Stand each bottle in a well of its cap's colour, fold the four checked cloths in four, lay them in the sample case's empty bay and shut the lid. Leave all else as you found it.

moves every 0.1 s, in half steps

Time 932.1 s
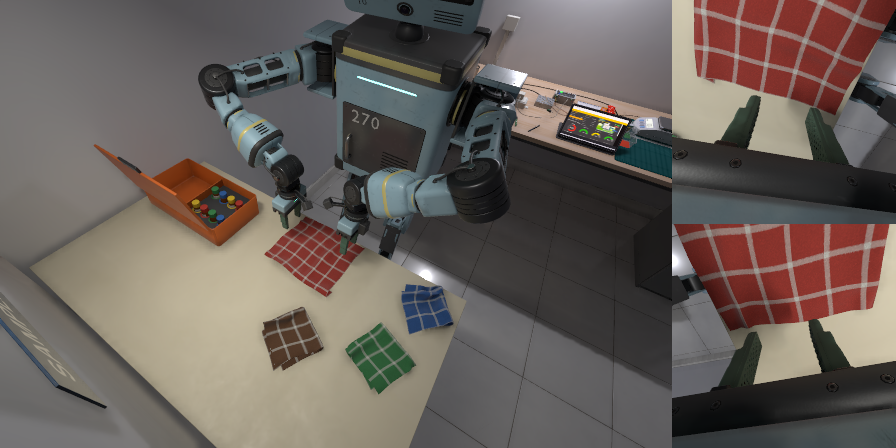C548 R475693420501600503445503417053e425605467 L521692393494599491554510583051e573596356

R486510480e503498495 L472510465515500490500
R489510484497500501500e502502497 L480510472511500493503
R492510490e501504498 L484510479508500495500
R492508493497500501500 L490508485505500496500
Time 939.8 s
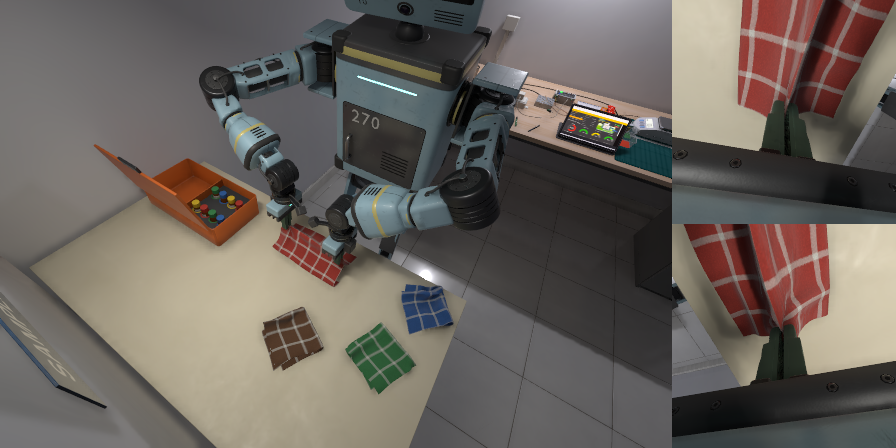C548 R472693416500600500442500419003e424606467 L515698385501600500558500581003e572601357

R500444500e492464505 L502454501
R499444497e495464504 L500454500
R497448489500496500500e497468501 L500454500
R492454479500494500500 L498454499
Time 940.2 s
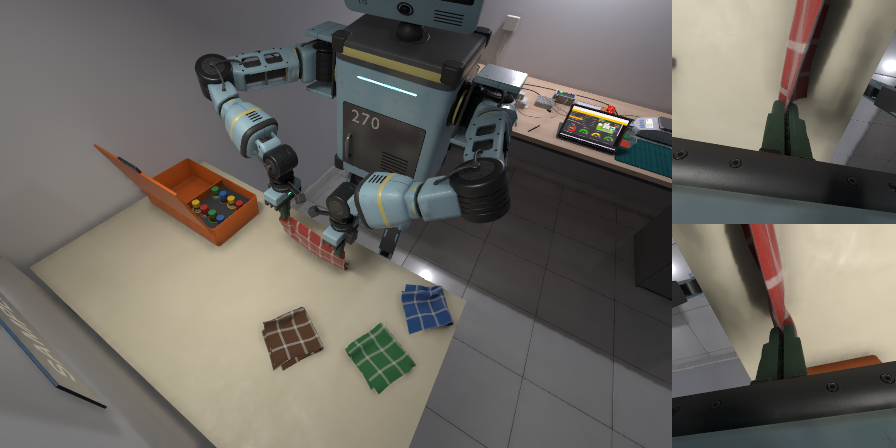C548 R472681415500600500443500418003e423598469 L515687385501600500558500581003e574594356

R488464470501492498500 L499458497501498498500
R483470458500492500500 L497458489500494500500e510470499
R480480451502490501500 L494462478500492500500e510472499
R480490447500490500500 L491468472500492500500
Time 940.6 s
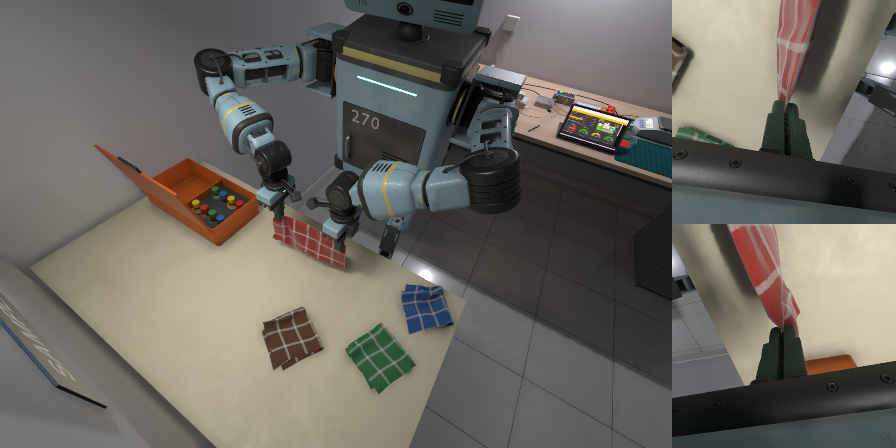C548 R468674407500600500448500415003e425595465 L514678383501600500555500583003e576588355

R483498446500488500500 L491478464500488500500
R483500446500486500500 L490486457500486500500
R485502447500486500500 L493496456500484500500
R488506449500486500500 L495502458500482500500
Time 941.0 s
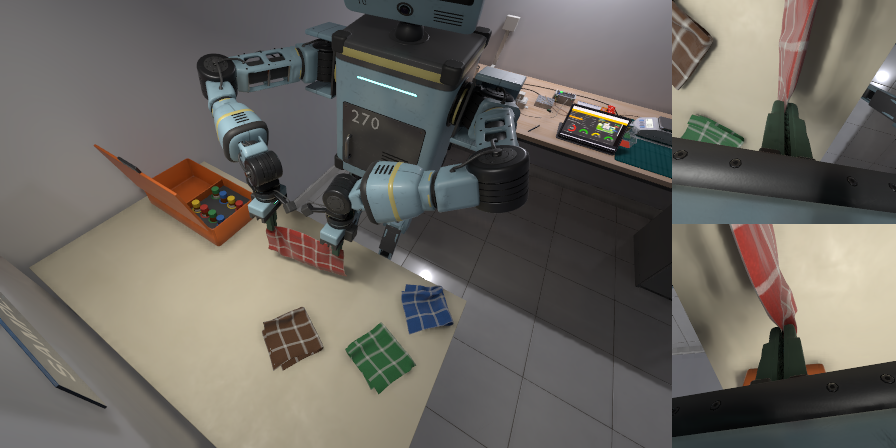C548 R465674395500600500456500410003e428596459 L512674374501600500547500588003e578587355

R490508454500488500500 L496504463500482500500
R492506463500492500500 L498506468500486500500
R495504474500494500500 L500506477500490500500
R497504482e510498487 L501506487500494500500
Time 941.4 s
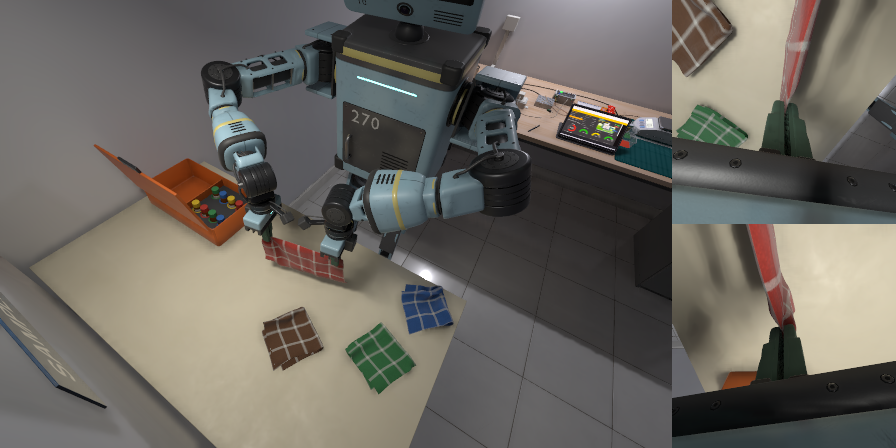C548 R463675387500600501462501407003e432598454 L512675368501600500538499593003e580589354

R498502492499498502500 L500504493
R498500496
hold
hold
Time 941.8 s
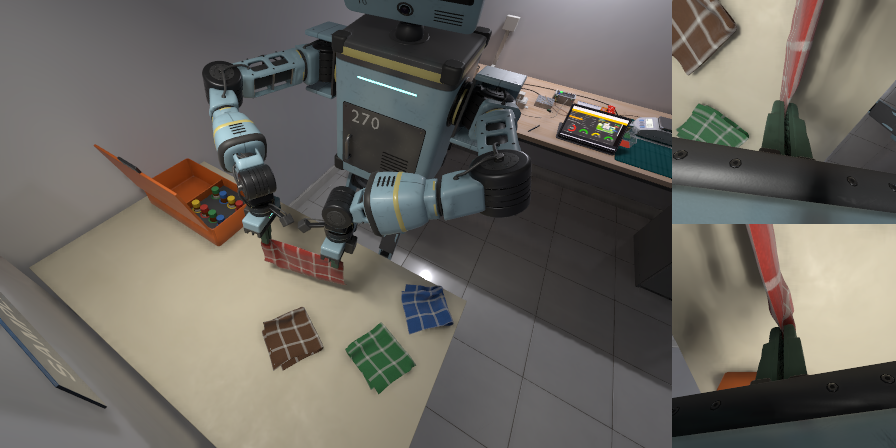C548 R462675385500600500464500407003e433597452 L512676366501600500536500593003e580589354

hold
hold
hold
hold
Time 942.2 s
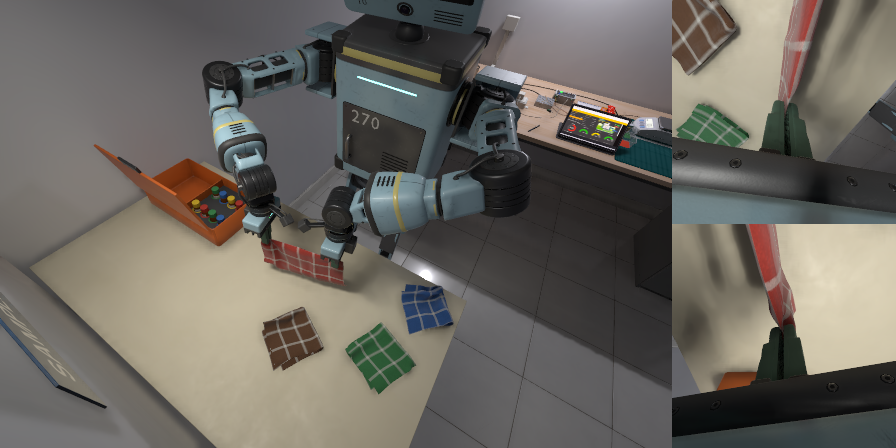C548 R462675385500600500464500407003e433597452 L512676366501600500536500593003e580589354

hold
hold
hold
hold
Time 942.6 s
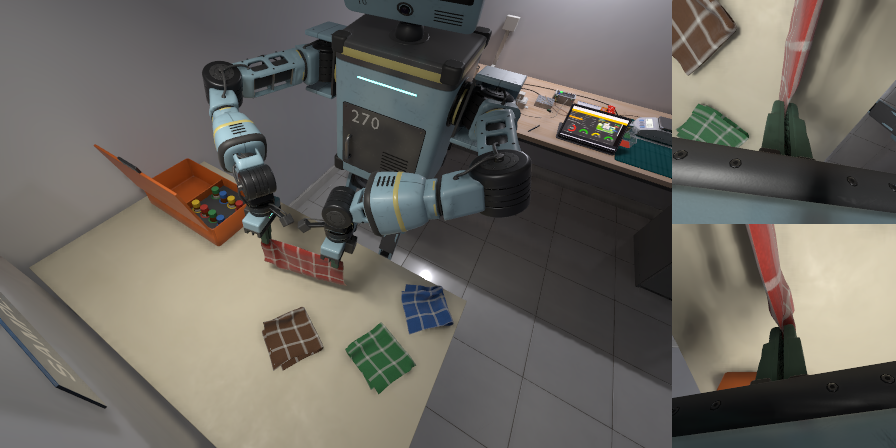C548 R462675385500600500464500407003e433597452 L512676366501600500536500593003e580589354

hold
hold
hold
hold
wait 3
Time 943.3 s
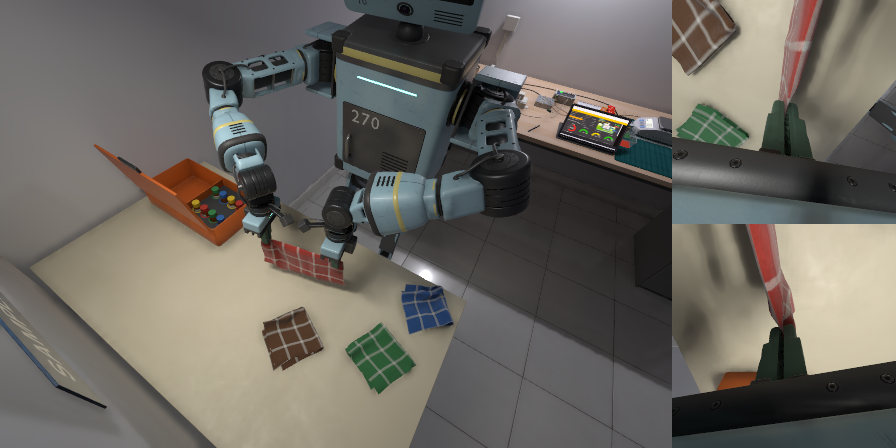C548 R462675385500600500464500407003e433598452 L512676366501600500536500593003e580589354

R499508495495500501500 L499506495495498501500
R497514489489500503500 L495514488488498505500
R498520496484500504500 L497520494483500506500
R500522504480500507500 L501522505480500507500
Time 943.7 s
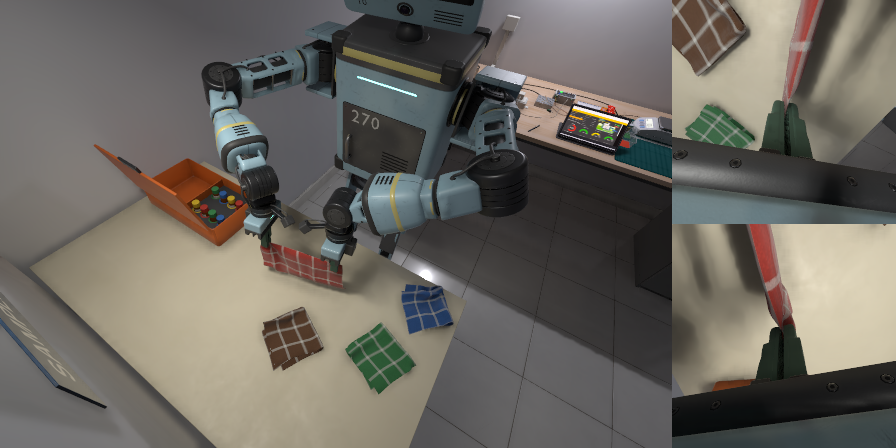C548 R462678384497600491464491407003e432599454 L511679365498600491536510593003e579589354

R507518520482500508500 L508518521483500509500
R514512531485498505500 L514512531487500506500
R515510537488498505500 L514510536488500505500e488490505
R515510537489500503500 L513510538488500505500e484492507
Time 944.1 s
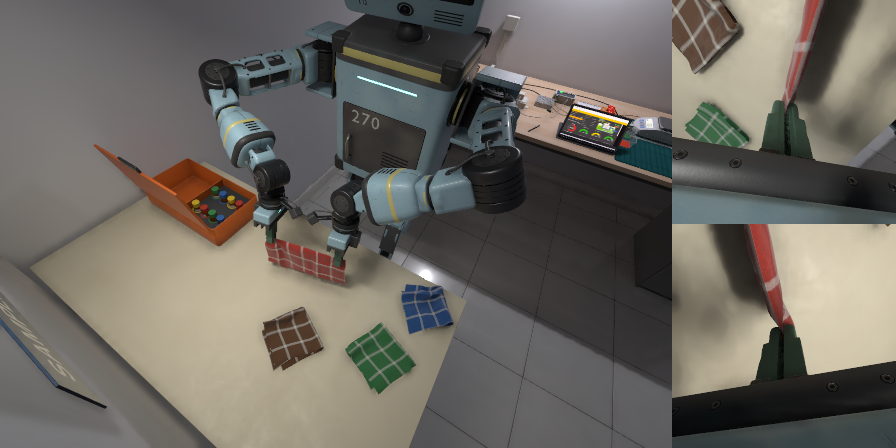C548 R465681391492598480465479409003e428599460 L514682372493598480535521591003e577588355

R514512539491500504500 L513510538489500503500e484498507
R513512538491500504500 L515512537491500504500e484504507
R514514536489500503500 L515516537491500504500
R514516536488500505500 L515516534488500505500
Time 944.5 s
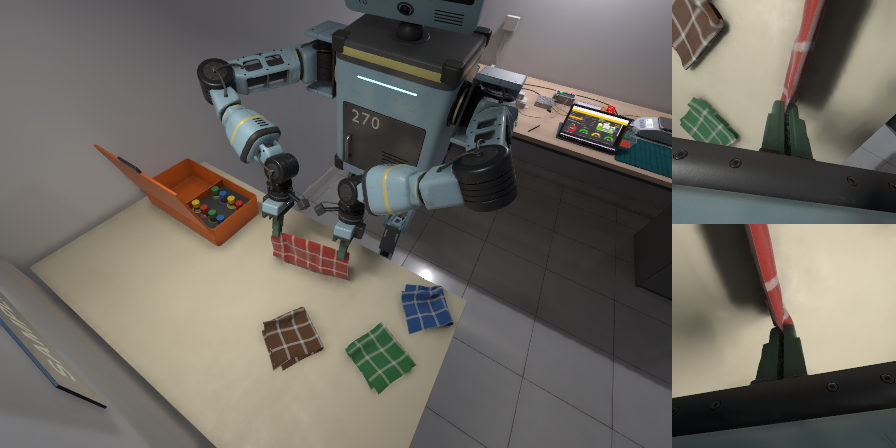C548 R468684399490596473466471411003e425601465 L517685380490596473534529589003e574589356

R513518533490500506500e494512515 L513518533488500505500
R513518529491500504500e495514513 L511520532489500503500
R511518525492500502500e495516513 L511518525492500502500
R508518521492500502500 L507516520494500503500
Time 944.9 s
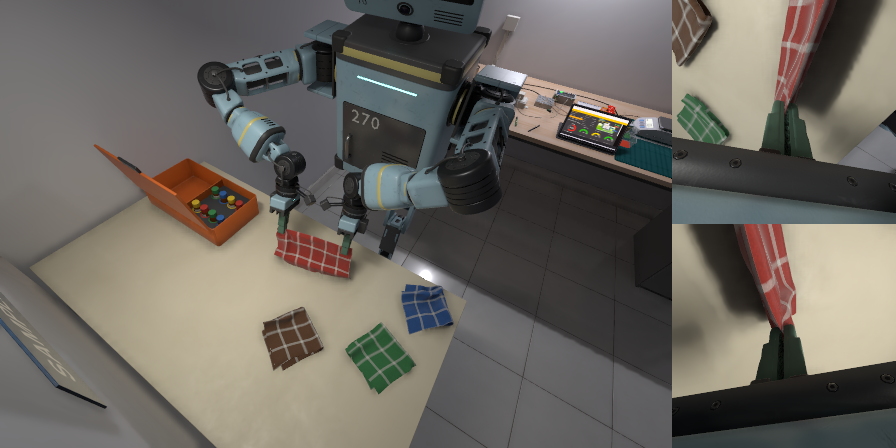C548 R470688405487593466466464413003e424604469 L519689386488593466534536587003e569593358

R505514515 L505514515494500503500
R504508509496500502500 L503510511
R501504505
L502502501
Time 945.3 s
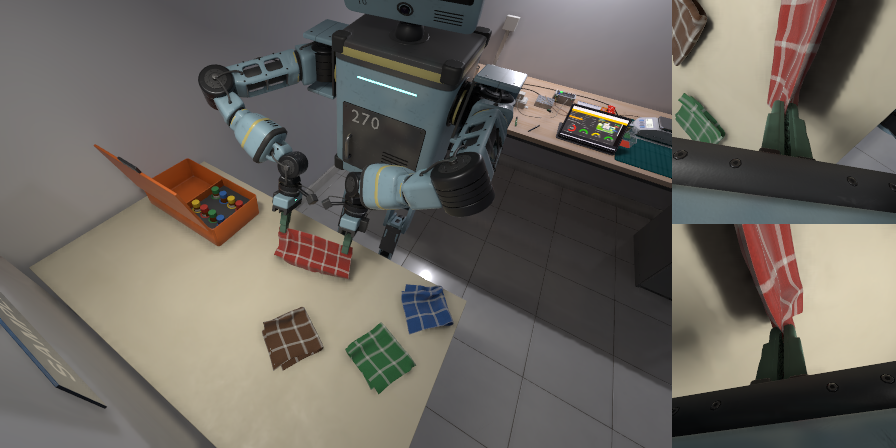C548 R471690407486592464467461414003e423607470 L520690388487592464533539586003e566595359

hold
hold
hold
R500490500503500499500 L500490500503500499500
R501478503506502497500 L501480503505502499500
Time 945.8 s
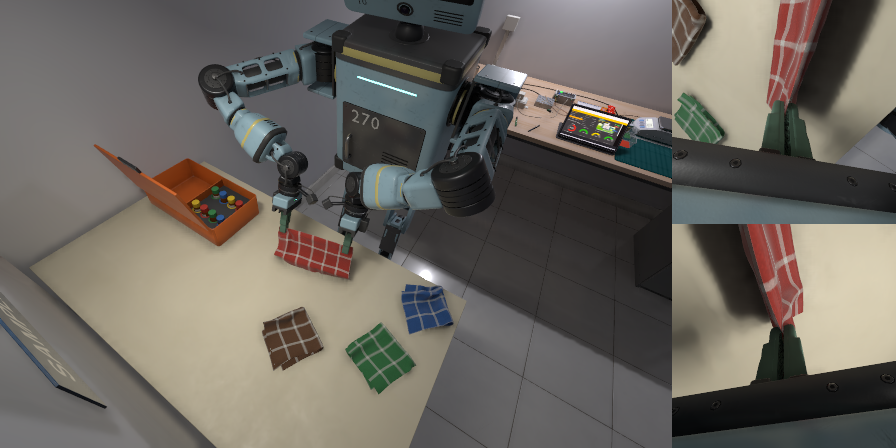C548 R471689407486592465467462414003e423606470 L520690388487593465533538586003e567595359

R504464509512504495500 L501468505509502496500
R506458517517504494500 L502462508513504494500
R512456528521506492500 L505458512519506491500
R517462538522508490500 L508460518522506490500e526464492
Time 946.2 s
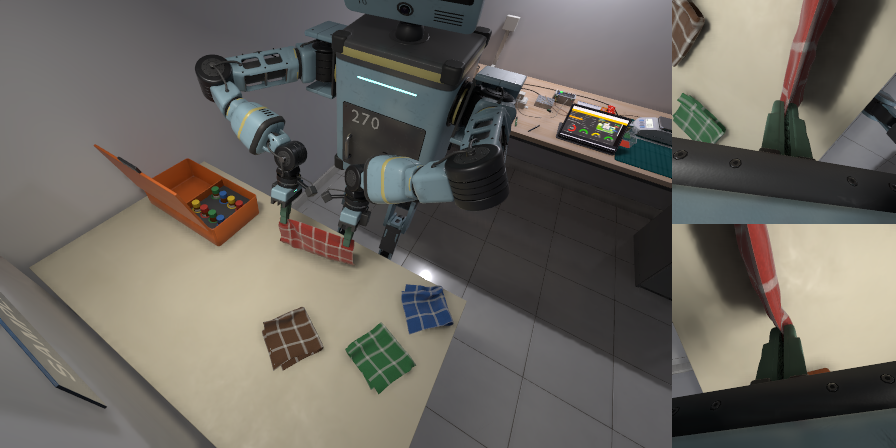C548 R472682410489596474463472411003e423600470 L520683389489595472537530588003e571588357

R521470543522508490500 L516466528522508490500e522470494
R525478547519510491500 L523474537522510490500
R530486552517510491500e500488500 L526482543519510491500
R530490552516508493500 L526490546519510491500
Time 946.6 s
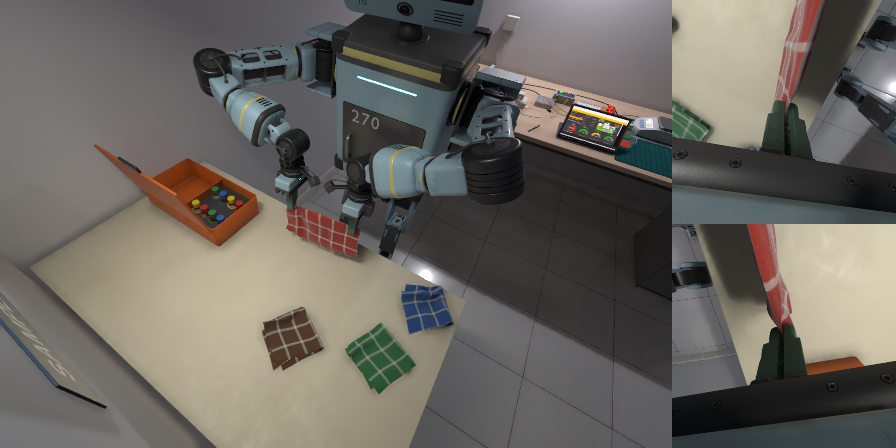C548 R478675421496599491455490411003e422596471 L525676397496599491544510589003e576584356

R530496552515506495500 L528496547517510491500
R531498551513508494500 L528500547514508492500
R530500552511508493500 L526500546511506493500
R530500552510506494500 L526500546511508493500
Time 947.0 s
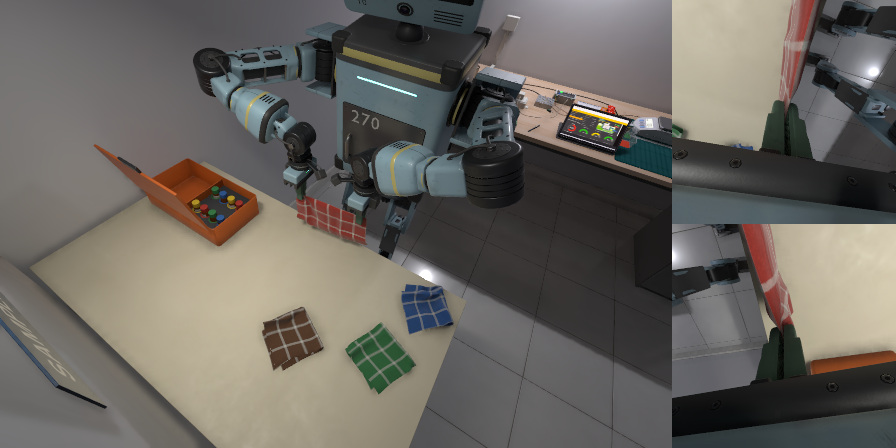C548 R484675432500600501450501413003e422597471 L531675407502600501550498587003e576586356

R532502552510506494500 L526500546511508493500e494506503
R531502551511506493500 L527504544514506492500e492508502
R531504551511506493500 L527512541513504494500
R530512548511504493500 L526522539510502494500
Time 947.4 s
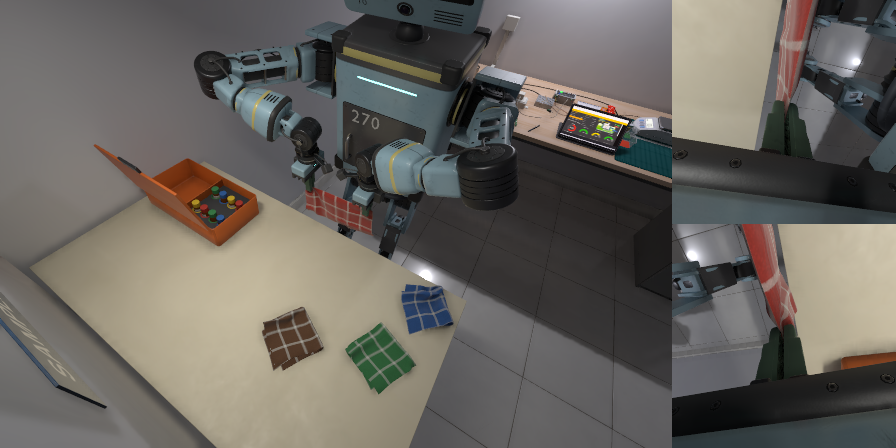C548 R491675444505600508446510416003e422600472 L537677417507599510554487583003e574588356

R526524539511502493500 L519530527509500493500
R519538530511500493500e505526496 L512540519511500493500
R510548518511500493500e505528496 L507546509510500494500
R505550508510500494500e505528499 L502544501508500495500
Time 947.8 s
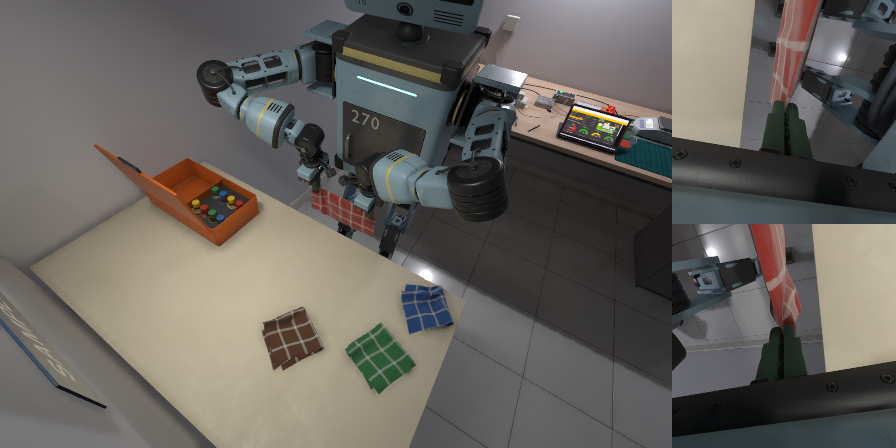C548 R495683450510598516447519418003e423605471 L540685421512598517553479582003e573596356

R502546501509500493500e505528499 L500540500508500495500
R498536499506500494500 L498532499506500497500
R499528502504500498500 L500526500504500498500
R498518499503500499500 L498516499501500498500
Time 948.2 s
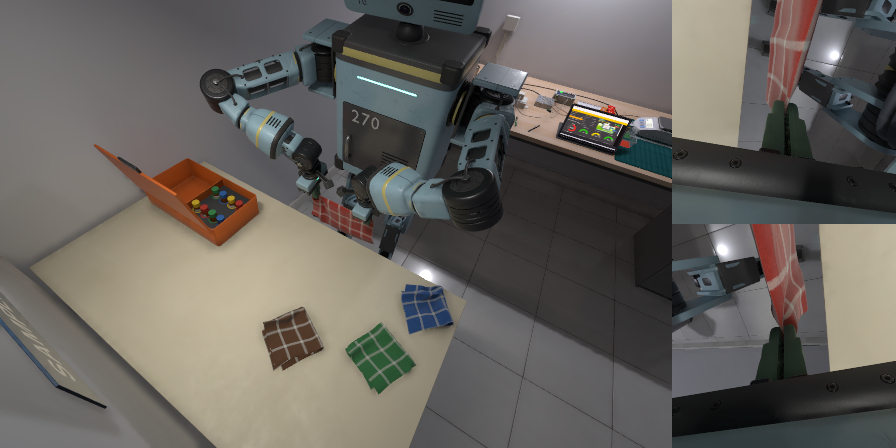C548 R495691450514597521447525419003e424610471 L539692421514597521552474581003e573602356

R500510500 L500508500
hold
hold
hold
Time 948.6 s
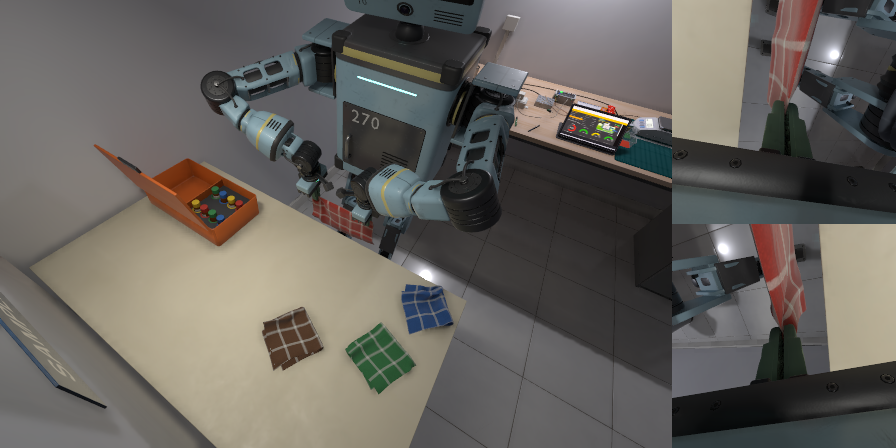C548 R496692450514597522447526419003e424611471 L539693421515597522552474581003e573603357

hold
hold
hold
hold
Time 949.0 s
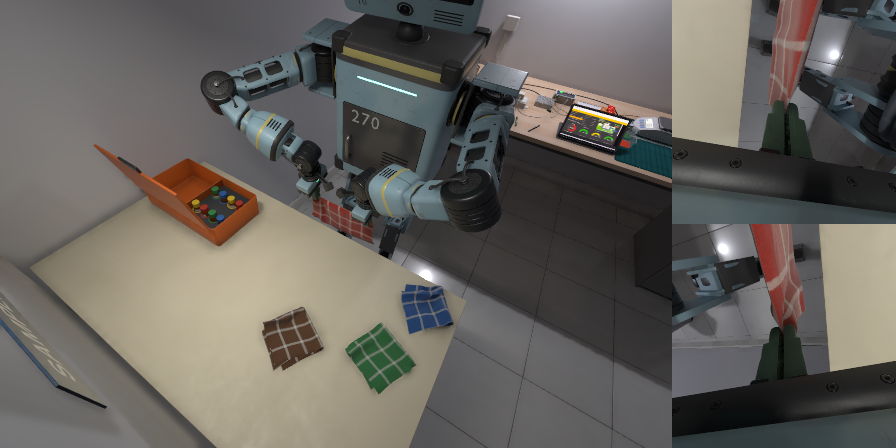C548 R496692450514597522447526419003e424611471 L539693421515597522552474581003e573603357

hold
hold
hold
hold
R496506495503500499500 L498504496503500499500
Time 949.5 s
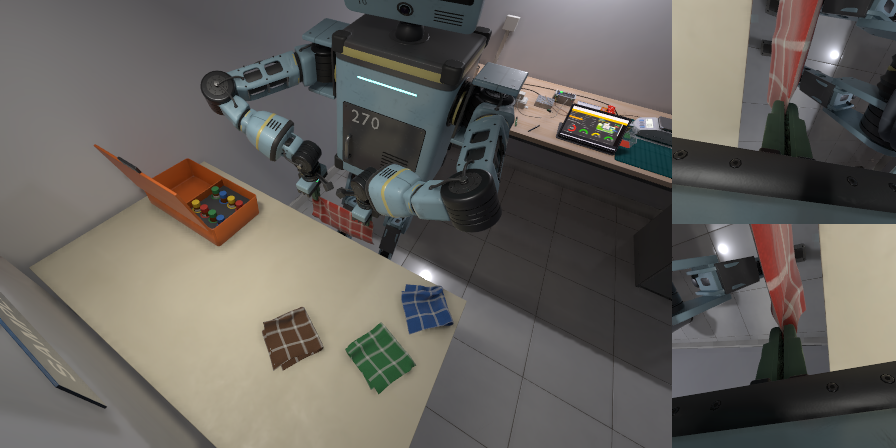C548 R495692450514597522447526419003e424611471 L539693421515597522552474581003e573603357

R493512489506500497500 L493510491506500497500
R490516482509500493500 L492514486509500493500
R485520477511500493500 L488516481510500494500
R485520475512500491500 L485518477511500493500
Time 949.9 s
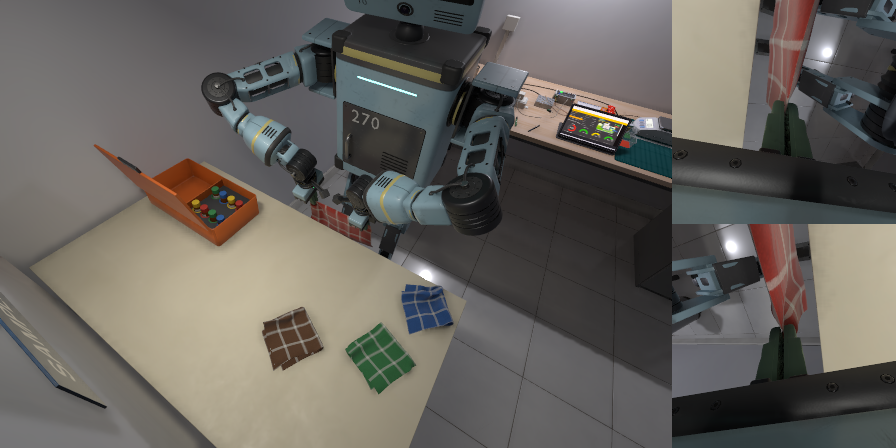C548 R494695447517595527448532420003e424612470 L538695419518595526552469580003e574605356

R483518474512500491500 L486518476511500493500
R480516472511500493500 L485516475511500493500
R479516469510498494500 L484514476510498494500
R480514467510496494500 L482512475509498493500
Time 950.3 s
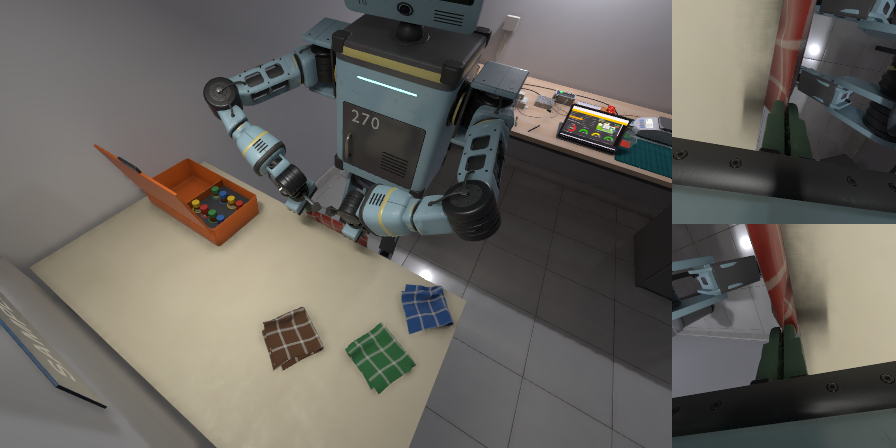C548 R489699440523590536451543424003e426615467 L534699413523591535549458577003e576610356

R478512466509496496500 L483512474509496493500
R478510466508498495500 L483512474508496495500
R477508468508498495500 L484510472508496495500
R478508466508496495500e515504474 L481508473508496495500
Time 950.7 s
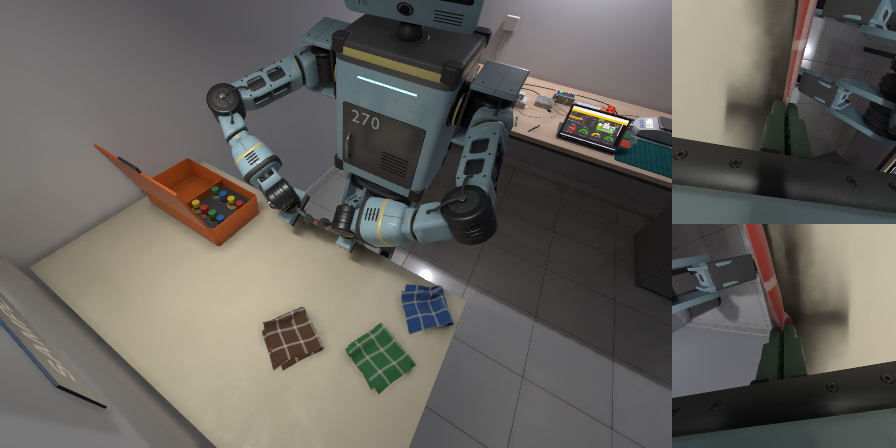C548 R484702433526587542455550426003e429617463 L530702407525588541545452575003e576614357

R478508466508496495500 L481508473508496495500
R476506465506496497500 L482508471508496495500
R476504465505494499500 L482506471506496497500
R476504465505494499500 L482504471506496497500
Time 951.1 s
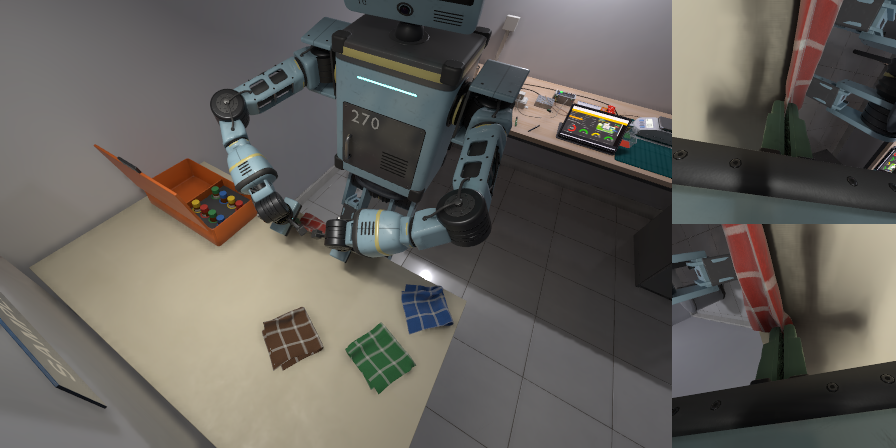C548 R479703425527584548459555427003e432618458 L526703401527584546541446574003e575617358

R476504465504494498500 L481506473505494499500
R477504463503494499500 L480506472504494498500
R477504463504494500500 L480504472504494498500
R476504465505494499500 L481504470504494498500
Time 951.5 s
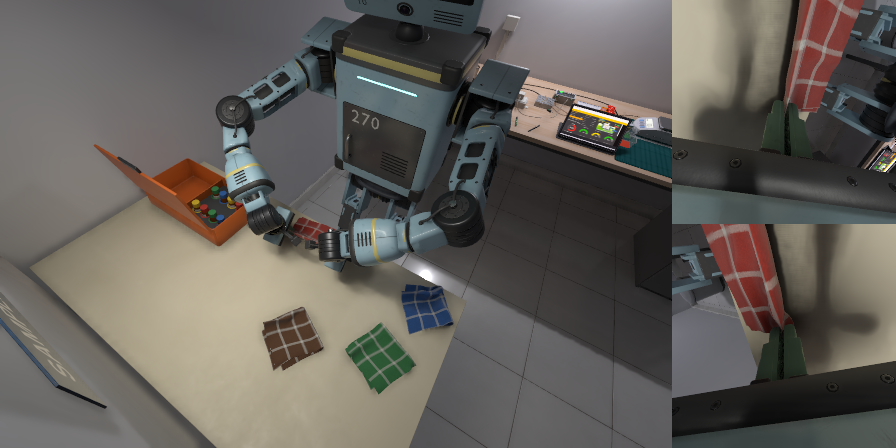C548 R474704418525582551463557427003e437620452 L522704395526582551537443573003e573620360

R479504465504496498500 L481504470505494499500
R479502465504496498500 L482502471505494499500
R480500467503494499500e533504468 L483502474505494496500
R481500470503494499500e532502470 L484502476504494498500
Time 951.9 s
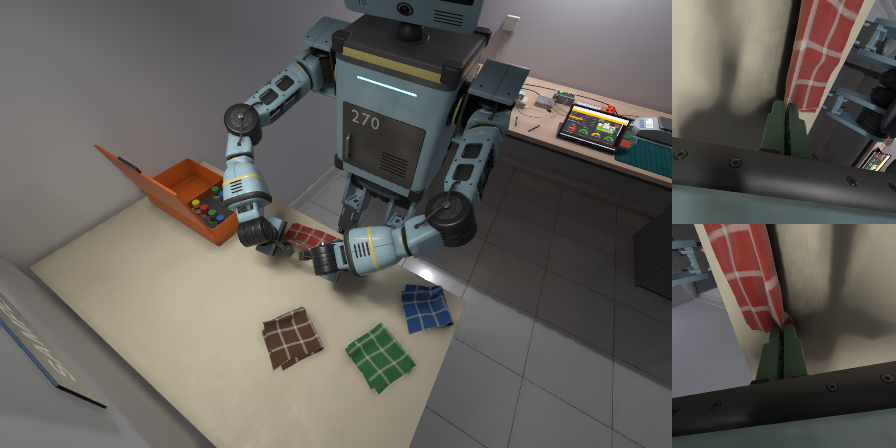C548 R470704410525580555467560427003e444622446 L518705388525580555533440573003e570622362

R485500475503496499500 L486500480503496499500
R489502484 L492500486501498498500
R491500488500498500500 L492500490501498498500
L496500495
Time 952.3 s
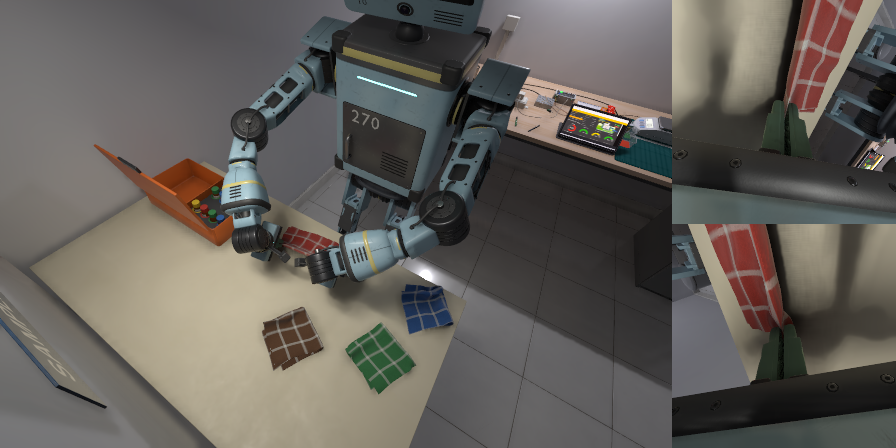C548 R467704406524579556469561428003e448623442 L515705385525579556531438573003e568623364

hold
R500500500
L500500500
R500500500500500500525 L500500500500500500526
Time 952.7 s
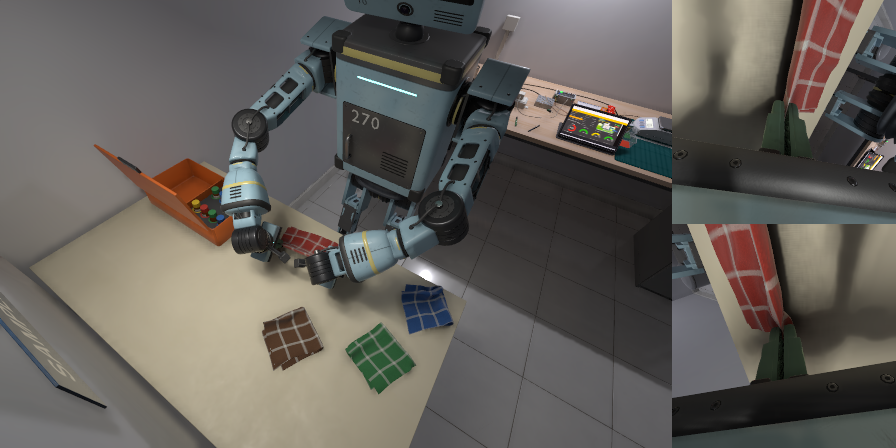C548 R467704406524579556469561427003e449624442 L515705385524579557530438573003e568623364

hold
hold
hold
R499498497 L499498497
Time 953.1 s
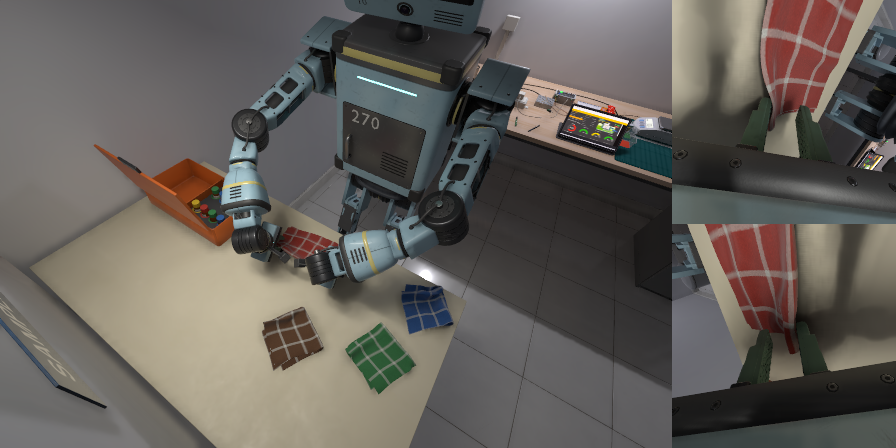C548 R467704406524579557469561427028e449624442 L515705385525579557530438573029e568623364

R496490491496500502500 L496490491495500501500
R492480482488500505503 L493480484488500505500
R489468475482500508500 L491468476482500508500
R489460475475502511507 L487462474478498510509e513446478
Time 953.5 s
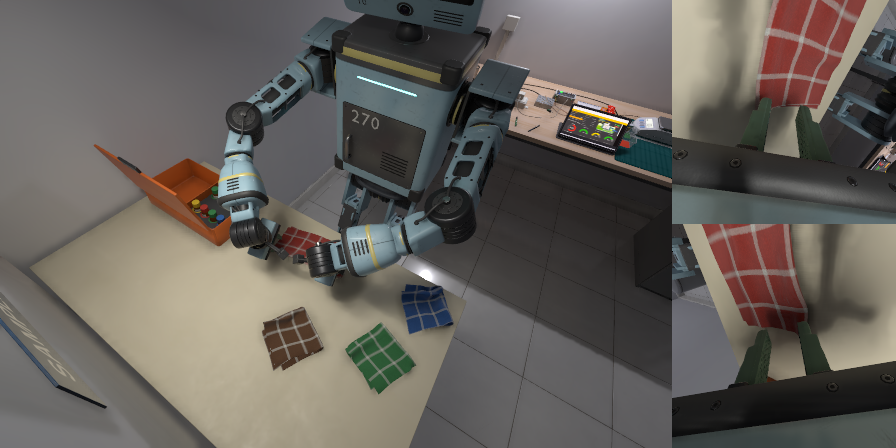C548 R465699401520585548466552422037e445619443 L514700381521585548533447578029e569618361

R494460487475510511500 L490462482476490509500
R500464504476518509506 L493466491478482506509
R508468518478522510500e446456552 L494470499481476505500
R512468528478524510507e449456556 L493470500482474503505
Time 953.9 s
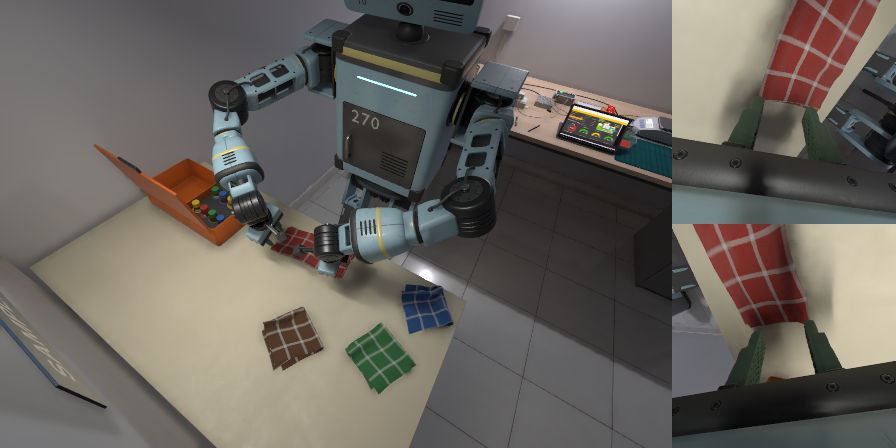C548 R466691403518594529452534419050e434610452 L512692379511593536523462590048e574607357

R513472533479524508500e454464559 L493476500482474503500
R515480537479524508503e460472560 L492480502482474503506
R517486533480524507500e470478552 L489482503481474505500
R520490528483526506500 L490486501482474503500
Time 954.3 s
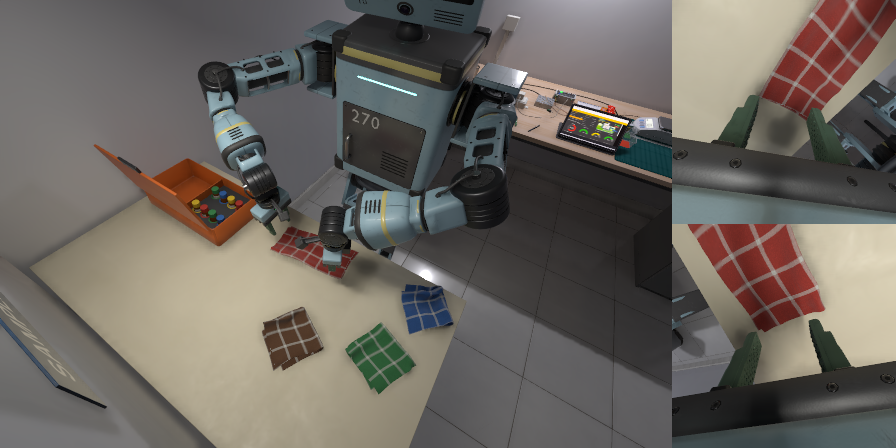C548 R469687410515598511436518426054e426603465 L510688380502597524505476597054e575599355

R523494528486530504500 L492492502488472497500
R524496526489532503500 L491494504492470493500
R525496524492532502500 L488494505492470493500
R528496523492532502500 L487494506492470493500
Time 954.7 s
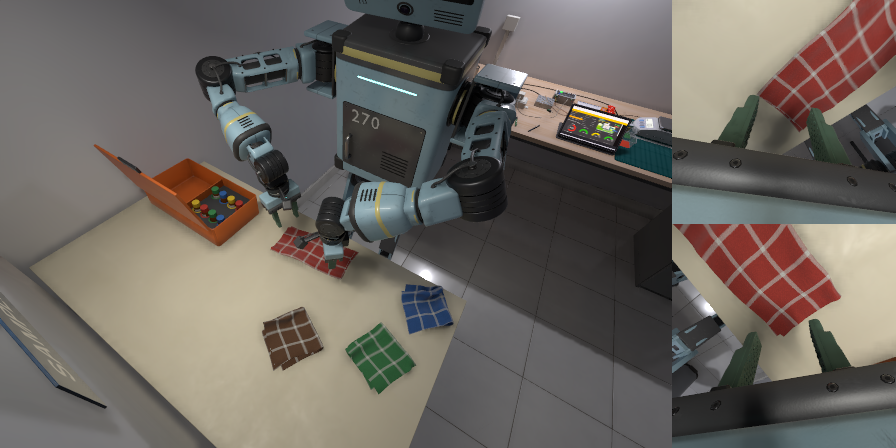C548 R474686416514599499419511442054e422602471 L508687380502598517482483597054e573595357

R530498524489532503500 L485494505495470492500
R528498523489532503500 L485496505495470492500
R527498518492532502500e497504505 L484496507493470491500
R525498512492532502500e501506498 L485496510493470491500
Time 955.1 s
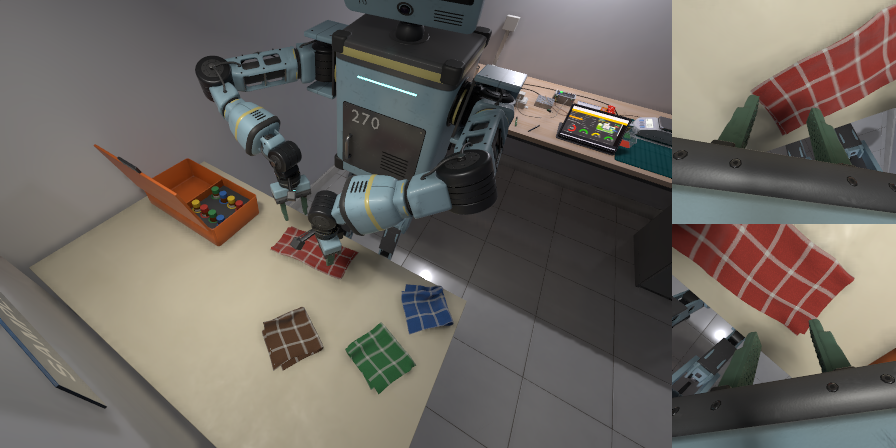C548 R480685420511599489408506462054e421603475 L504686382504599514460489591054e568593359

R524500510491534504500 L484498511493470491500
R522500506491534504500 L483498509494470494500
R524502503494532503500 L482500510497470494500
R525502501495532501500 L481500512499468495500
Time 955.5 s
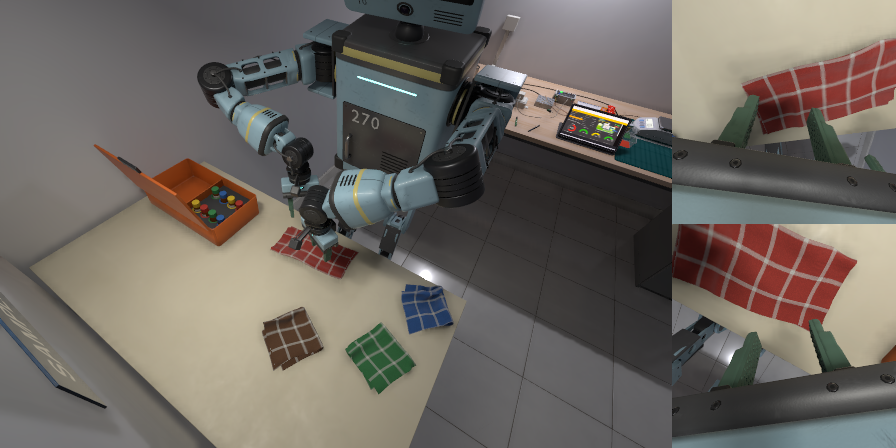C548 R486686421505598482401502486054e422607473 L501685384507599511439495579054e562592362

R527502497495534501500 L479502516500468496500
R528504496495534501500 L481504517501470494500
R532506493495534501500e521524464 L480506518501470494500
R531508490495532501500 L479508520501468494500
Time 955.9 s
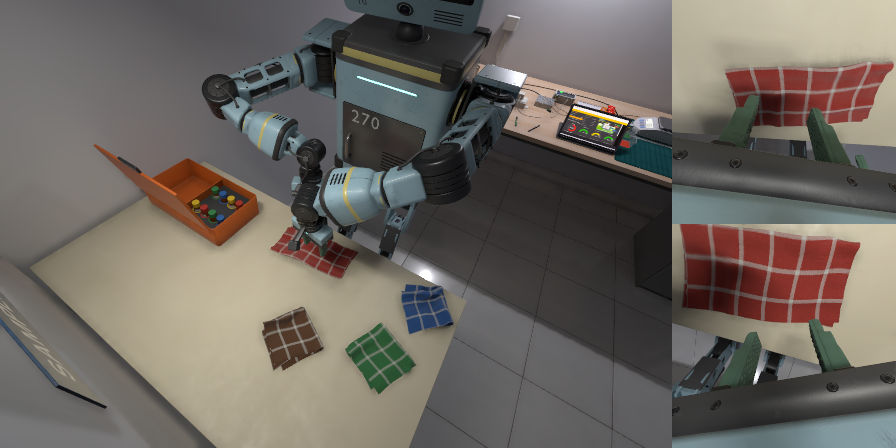C548 R492687420498597477401501511054e426612467 L496686388508599514422497563054e557594365

R532508489495532504500 L477510519503468495500e475506518
R530508488495532504500 L477510519503470495500
R526508487495526501500 L481508517500476496500
R521506487496522500500 L485508514500480496500
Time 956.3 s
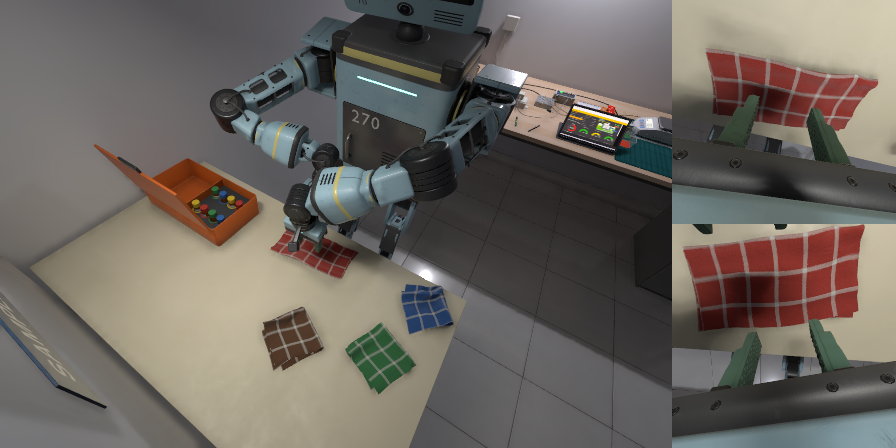C548 R498688418491596475405500532054e432619459 L492688392509598517411500545054e552595369

R516504489497516501500 L488506512501484498500
R511504493499510502500 L491504507501490498500
R506502497499506502500 L496502502500494500500
hold
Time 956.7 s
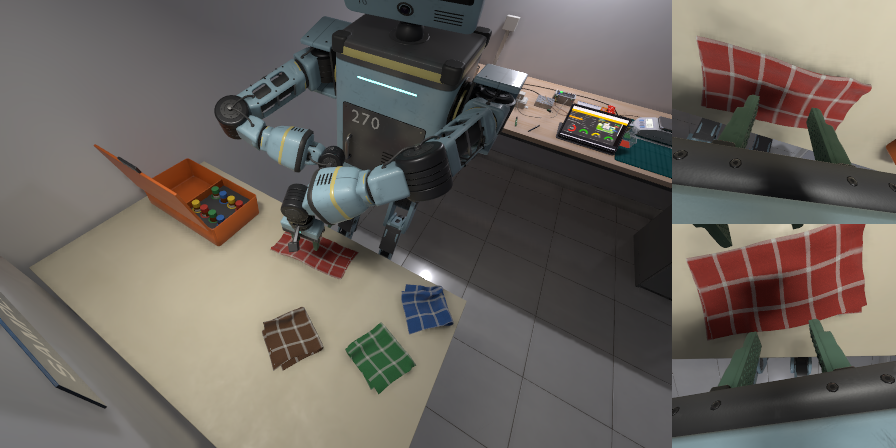C548 R500689416489596475408499539054e435621456 L490689393508598518408501539054e551597370

hold
hold
R500510496501502498500 L499510502500502500500
R499522490 L499522502500504500500
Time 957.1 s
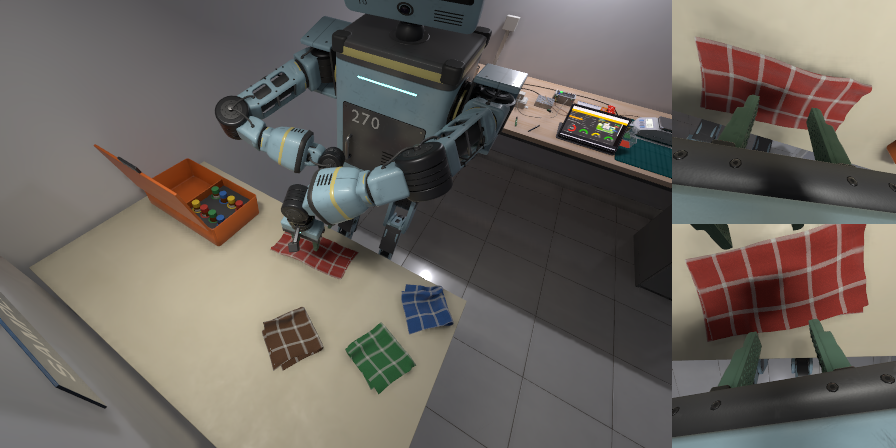C548 R500690416489596475408500540054e435622456 L490691393508598518408501539054e551597370

R498534487503504499500e508512495 L500538504500506500500
R499542486503508499500e511516493 L501546503500508500500
R500546488504508498500 L501550503500508500500
R501548494504506498500 L500548500500508500500
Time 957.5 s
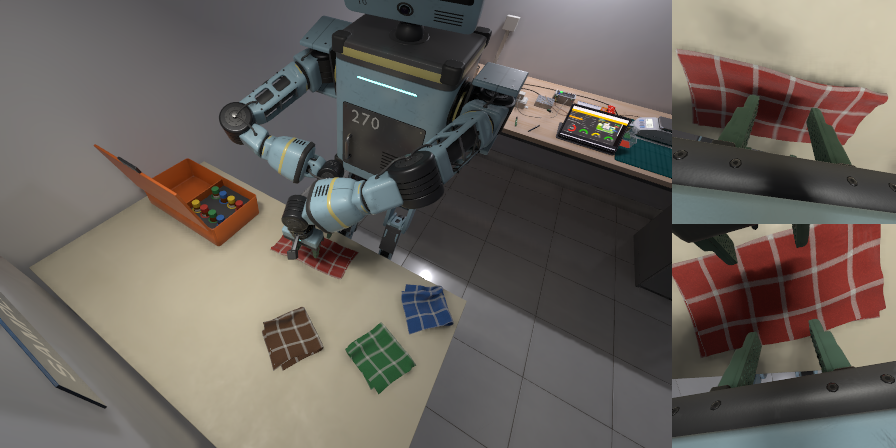C548 R500700413489597478411500545054e437626455 L490701394509598517410501545054e549604372

R501544498501504498500 L500544500
R500536500500502500500 L500536500
R500526500 L500526500
R500518500 L500518500
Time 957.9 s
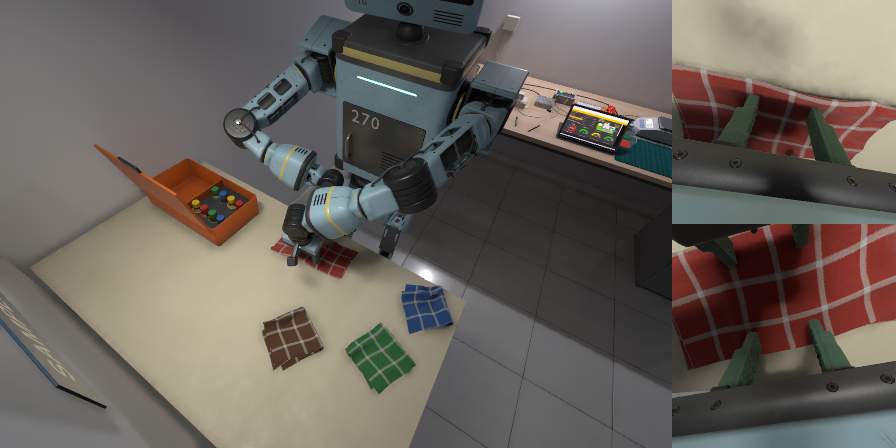C548 R500707413489597479411500546054e439630456 L490708394510598517411501546054e548610374

R500510500 L500510500
L500504500
hold
hold
R500502500 L500504500
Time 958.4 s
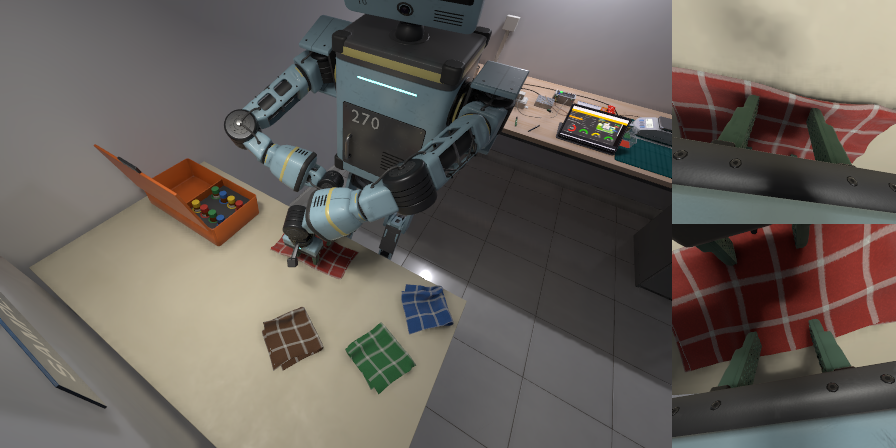C548 R500708413489597479411500546054e440631456 L490709394510598517411501546054e548611375

R500506500 L501508503
R498510499 L501510503
R498508499 L500510500
R500508500 L500508500
